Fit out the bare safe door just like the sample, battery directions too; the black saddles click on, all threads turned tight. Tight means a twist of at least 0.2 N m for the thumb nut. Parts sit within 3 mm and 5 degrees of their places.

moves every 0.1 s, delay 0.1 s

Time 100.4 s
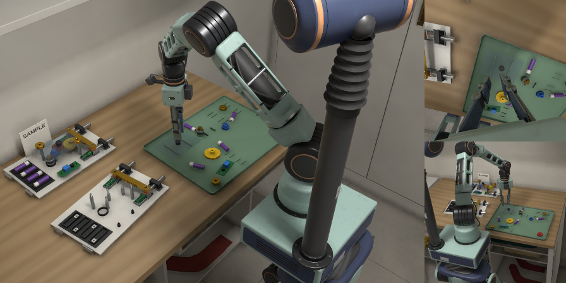C540 R476743562501600498509502600027e500623498

R534511542501488501500e512509532
R522513527501492501500e507509523
R511511514501495501500
hold
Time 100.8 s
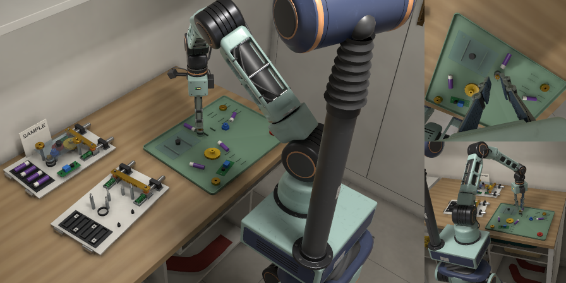C540 R488748578500600498492502600027e504627510

hold
hold
hold
hold
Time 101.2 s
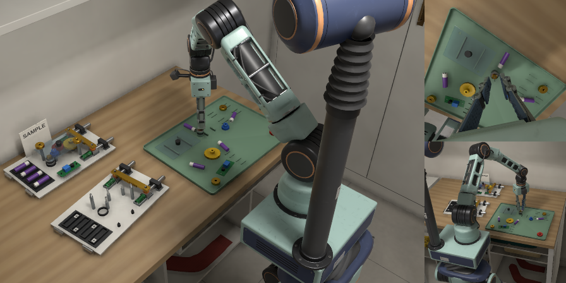C540 R489749578500600499491501600027e504627510

hold
hold
R501507500501497500507
R503513499501494500500
R503515499500496500500
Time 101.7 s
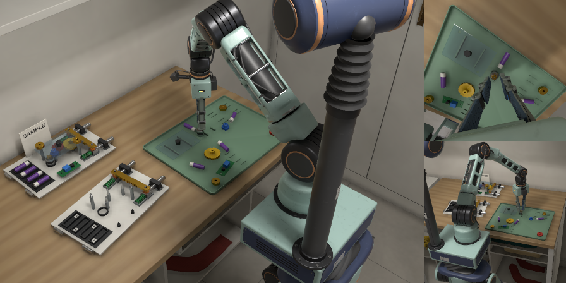C540 R489751578500600500487500599034e504628510

R501513500
R500510500
R499507499
hold
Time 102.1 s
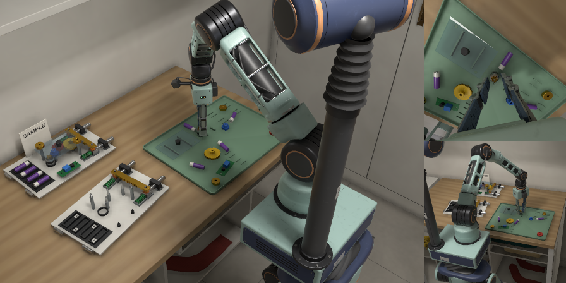C540 R490756578500600499486501599034e503630512

R500501500
hold
hold
R500500500500500500480
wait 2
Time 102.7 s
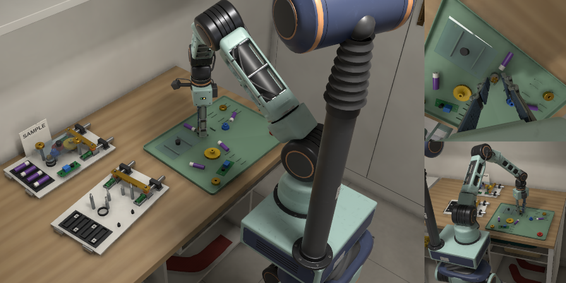C540 R490756578500600500486500599031e503630512

hold
hold
hold
R500498500
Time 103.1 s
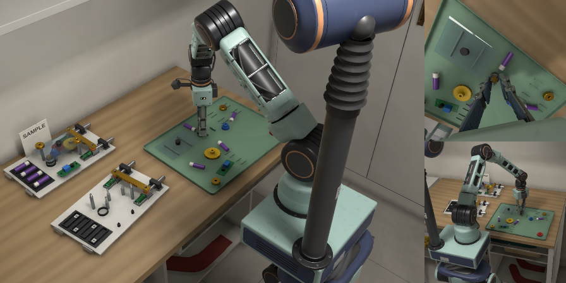C540 R490756578500600500486500599023e503630512

R500490500
R497481497500502500500
R485474481500509500500
R473473464500518500500e490482462
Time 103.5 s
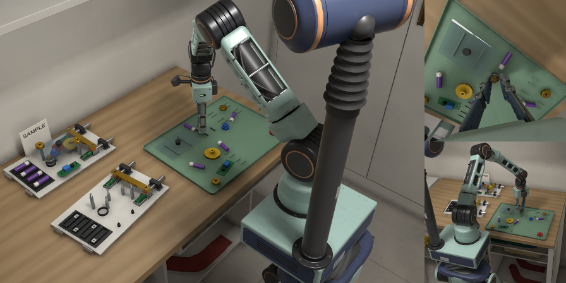C540 R489751577499600500489500599023e504625507

R465479453500523499500e485485454
R461487448500526499500e485490455
R460491448500527500500e487494457
R460492448499526500500e489496458
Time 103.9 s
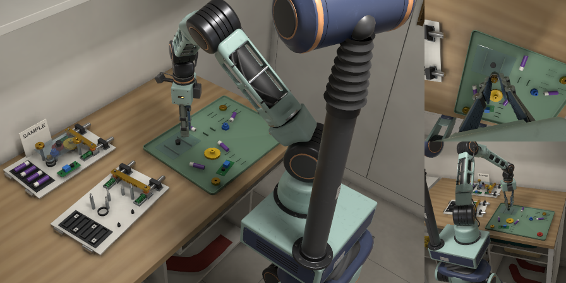C540 R473743556500600500525500597023e498620487

R460492447499527500500e490498459
R461493448500527500500e492500460
R460493448500527501500e493502460
R460492449500526501500e493505462
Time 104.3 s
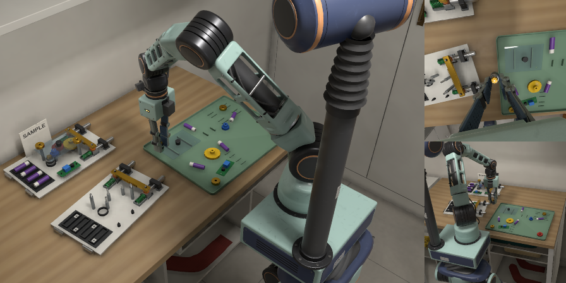C540 R455739532500600500561500579023e494620468

R460492448499526500500e493507462
R460493448499527500500
R461493449500527501500
R460494448500527501500
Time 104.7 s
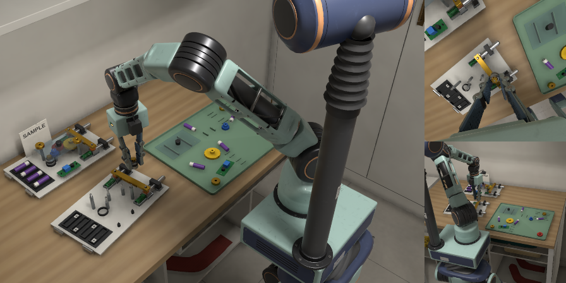C540 R438736508500600500588500548023e492624452

R461501450500526501500e491520469
R463511453499524501500e488525472
R477524470500515500500
R492533489500506501500
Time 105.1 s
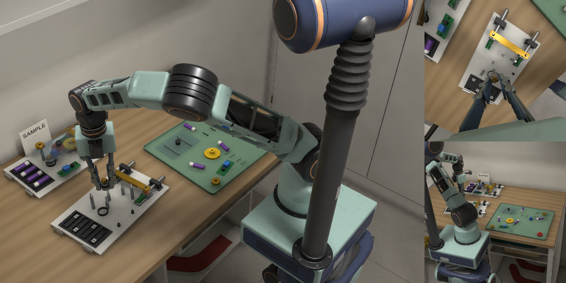C540 R422738487500600500599500514023e487634440

R499532500499502501500
R500523501
R500512501
hold
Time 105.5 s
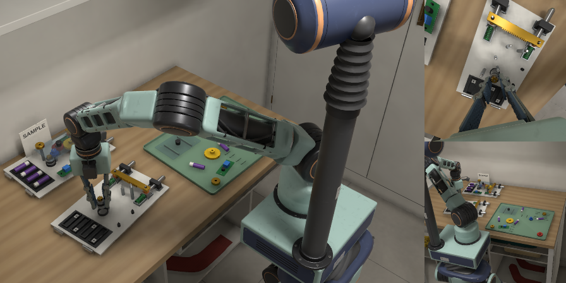C540 R421750486500600499599500511023e483638441

hold
hold
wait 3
R500501500
R500503500
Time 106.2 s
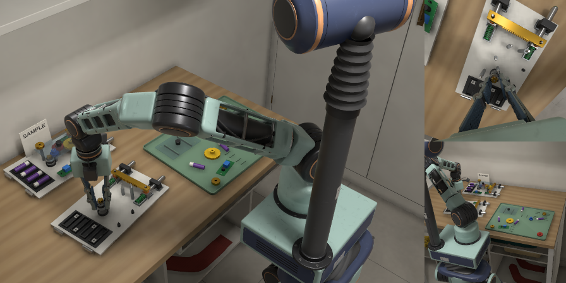C540 R421750486500600499599500511023e484638441

R501505500
R501505500
R500505501
R500505501
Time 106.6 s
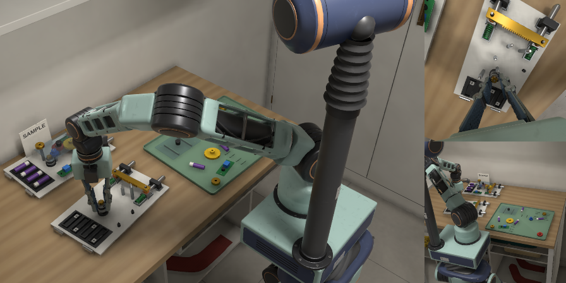C540 R421753486500600499599500511023e483639441

R500505500
R500504499
R500505500
R500504500
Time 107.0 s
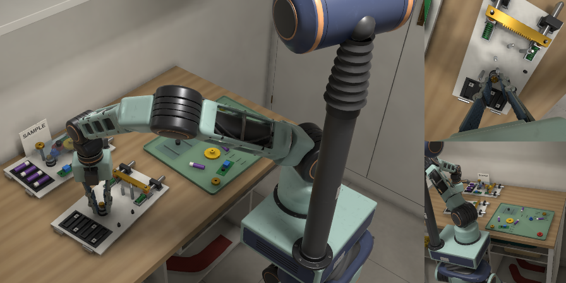C540 R421755486500600499599500511023e482640441

R500503500
hold
hold
R500500500
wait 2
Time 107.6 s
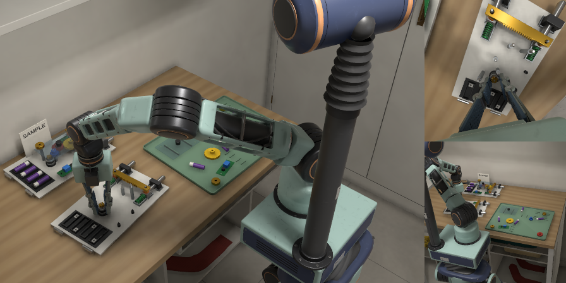C540 R421755486500600499599500511023e482640441

hold
R500500500500500500510
R500500500500500500507
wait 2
R500497500
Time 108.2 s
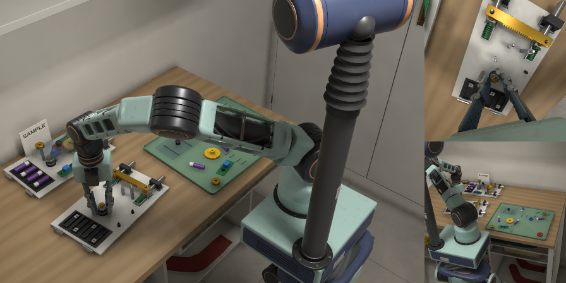C540 R421755486500600499599500511030e482640441

R500489500
R500479500
R500469500
R506466506500499500500
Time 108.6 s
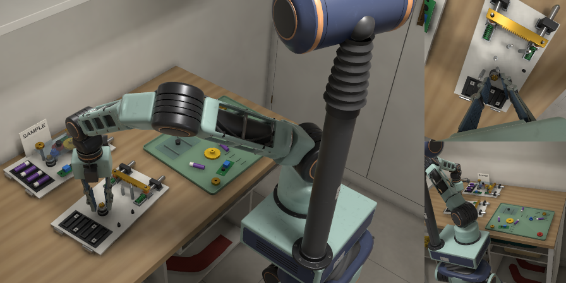C540 R421748486500600499599500511030e485635441

R522473519500496500500
R537483531500494500500e516476512
R545494539500493500500e513479516
R548502541500492499500e510482522
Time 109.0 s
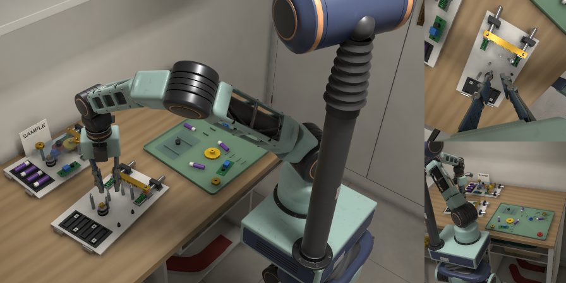C540 R432738496499600499599501517030e492625446

R549506543500492499500e509485525
R549507542500492499500e508488527
R549507541500492499500e508489528
R549506541500492499500e507491530
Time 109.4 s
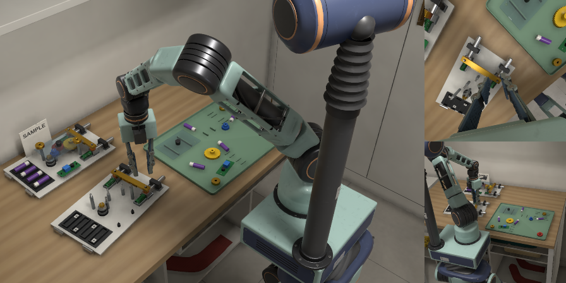C540 R454741515499600499596501529030e496619459

R549506542500492499500e507493531
R549507542500491499500e506495532
R548507541500491500500e506497533
R549507542501492500500
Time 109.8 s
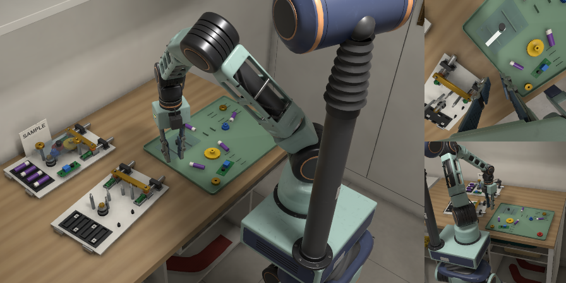C540 R475743533499600499591501541030e499616474

R549508542501492499500
R543509537500493499500
R532510527500495499500
R519509516501497500500
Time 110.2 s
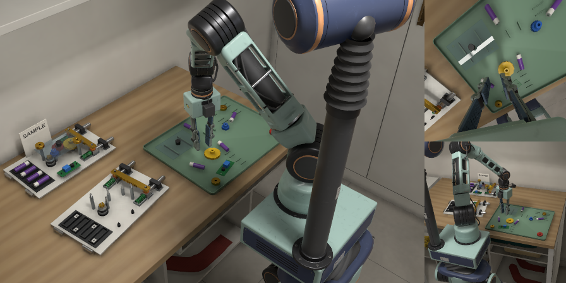C540 R495747551499600499586501551030e502617489

R508505507501498500500
hold
hold
hold
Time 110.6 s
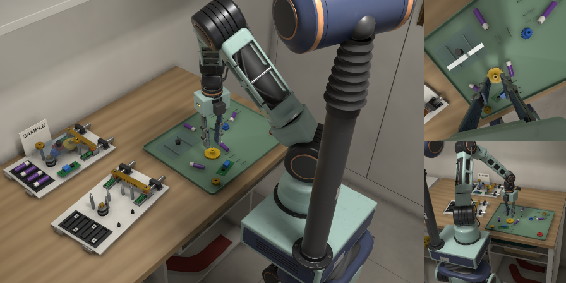C540 R498749554499600499585501553030e503618491

hold
hold
hold
R501507499500501500496
R501513498
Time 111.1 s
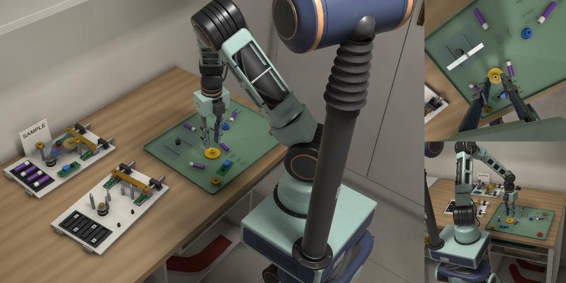C540 R498750553499600499585501553029e502618491

R501514498e493508504
R500512499
R500510499
R500508500
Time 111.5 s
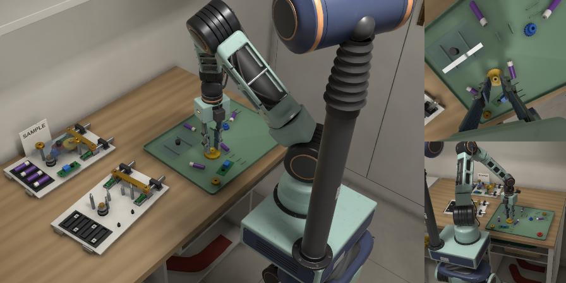C540 R498756553499600499585501552026e500621493

hold
R500501500
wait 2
R500500500500500500482
hold
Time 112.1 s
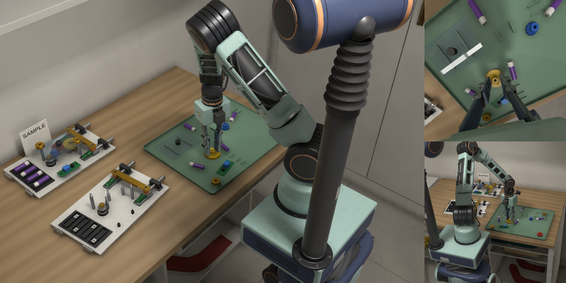C540 R498757553499600499585501552026e500622494

hold
hold
hold
hold
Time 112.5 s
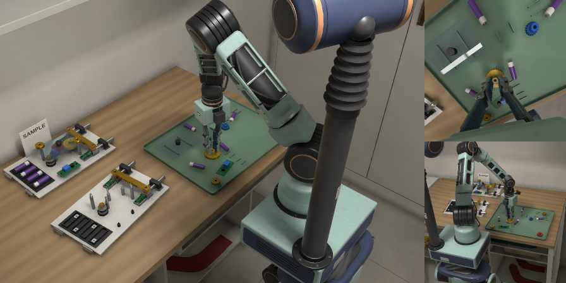C540 R498757553499600499585501552015e500622494

R500498500
R499491500
R496482497
R481476487
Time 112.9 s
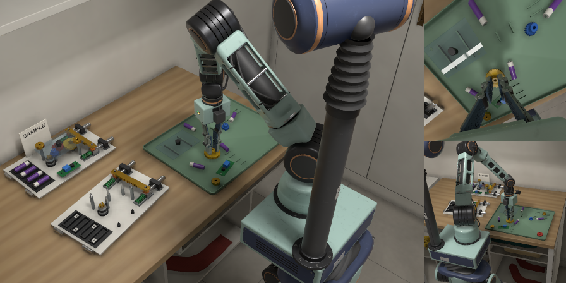C540 R498754553499600499585501552015e501620492

R465473476
R456478469
R451484465e493497464
R450489465e492501467
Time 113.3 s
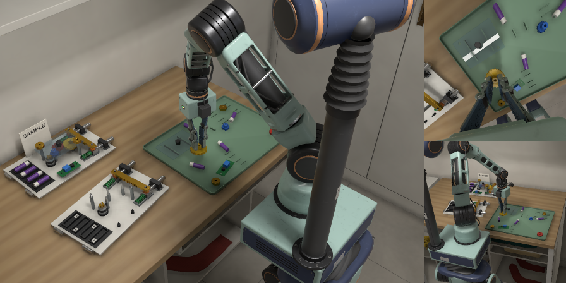C540 R482744541500600500585500552015e500616476

R450490465e493503471
R449489465e494504473
R450489465e493505475
R450490465
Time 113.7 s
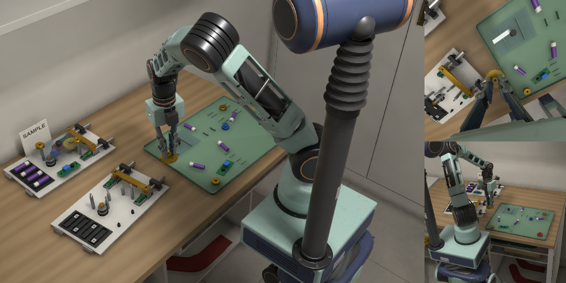C540 R460739525500600499585500552015e497618463

R450492465500499501500
R450498465
R454504468
R470511479e486516489
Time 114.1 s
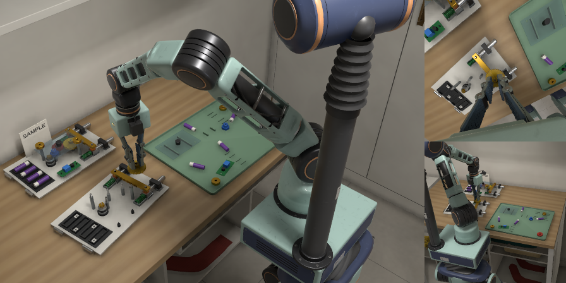C540 R438736510500600500585500553015e492624455

R489515492e490511495
R498511499e496505501
hold
hold
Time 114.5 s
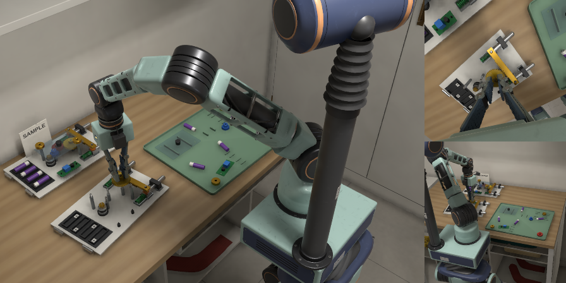C540 R433741505499600499585501553015e489627454

hold
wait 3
R500501500
R500503500
R499504500
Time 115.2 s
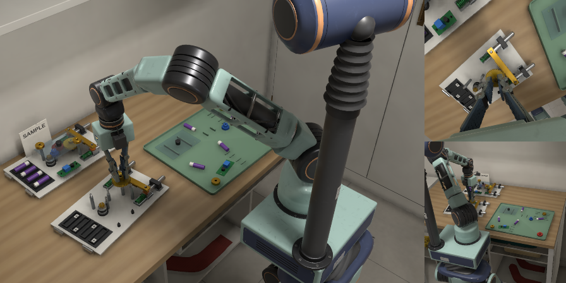C540 R433742505499600499585501553015e489627454

R499504500
R499505500
R500506500
R500505500
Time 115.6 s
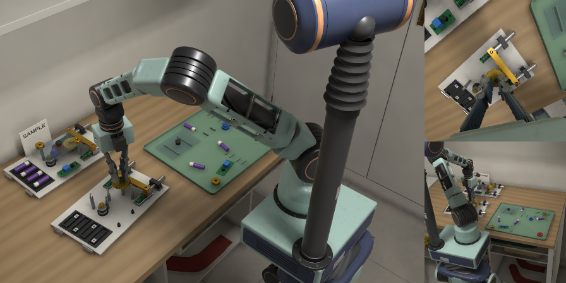C540 R433744505499600499585501553015e488628455

R500505500
R500506500
R500506500
R500505500
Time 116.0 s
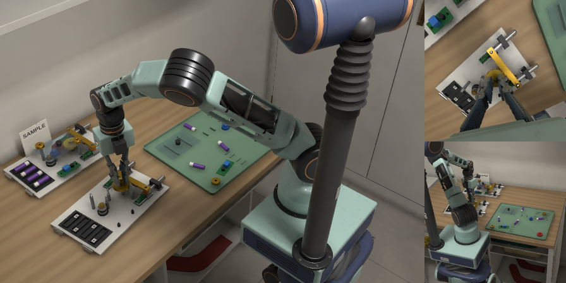C540 R433746505499600499585501553015e487629455

R500505500
R500506500
R500506500
R500504500
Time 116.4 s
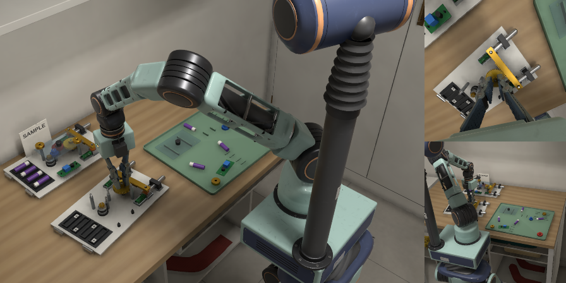C540 R433749505499600499585501553015e486630455

hold
hold
R500500500
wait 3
R500500500500500500511
hold
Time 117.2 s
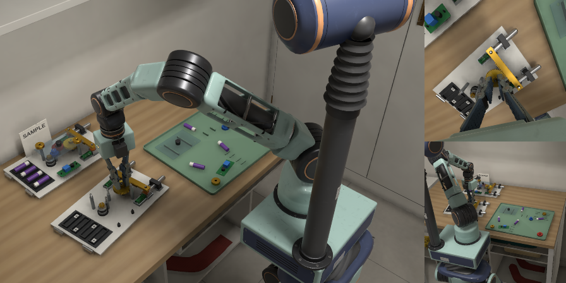C540 R433749505499600499585501553015e486630455

hold
hold
R500497500
R500489500
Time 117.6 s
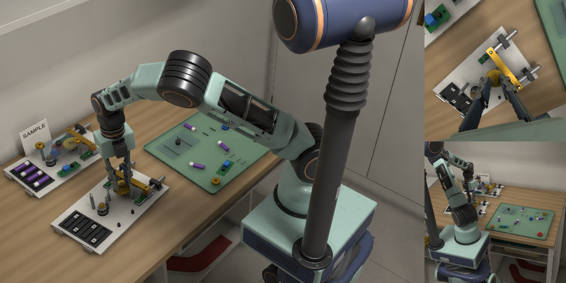C540 R433748505499600499585501553026e486630455

R504481503
R516474510
R530475519
R543486527
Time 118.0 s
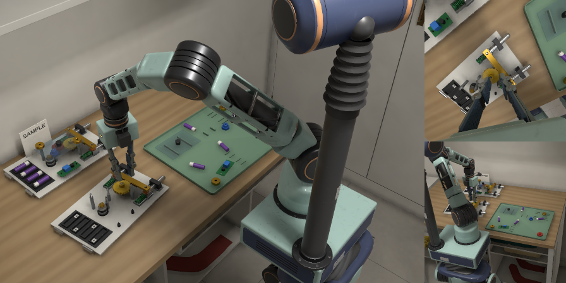C540 R440738510499600499585501553026e493622457

R551498532e515484515
R554503534
R554504534500500499500
R554504534
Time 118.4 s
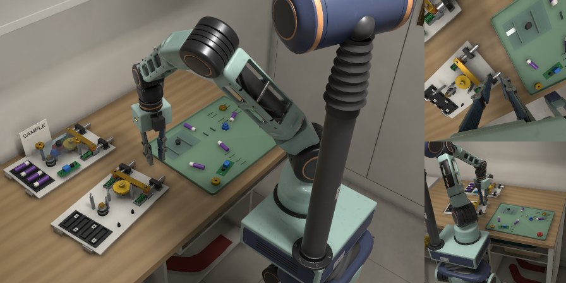C540 R463739525499600499585502553026e500615465

R555505534
R554505534e509496524
R555505534e507499525
R554505533
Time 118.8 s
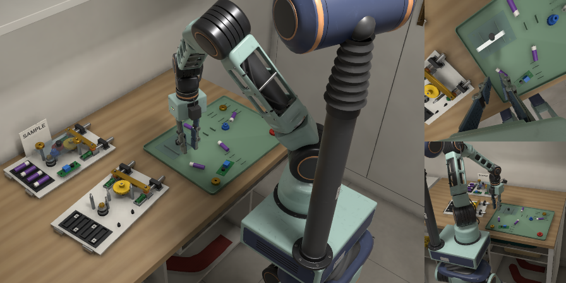C540 R487741540499600499585501553026e505613477

R554504534
R554505534
R554505534500500499500
R554505534e508508534
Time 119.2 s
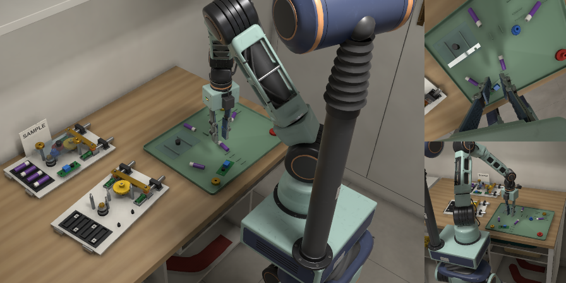C540 R510743556499600499585501553026e510613492

R554504534
R553505533500501499500
R554505534
R553506534e516515537
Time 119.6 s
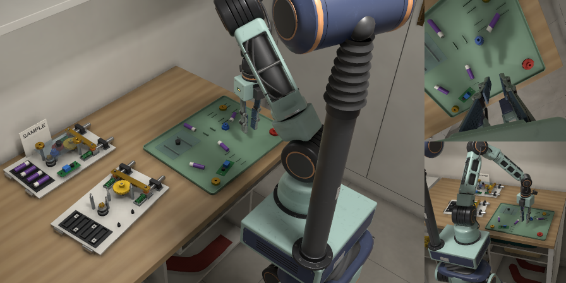C540 R534745571499600499585501552026e516617508

R549507531e515516534
R535509522
R521509513
R509505506
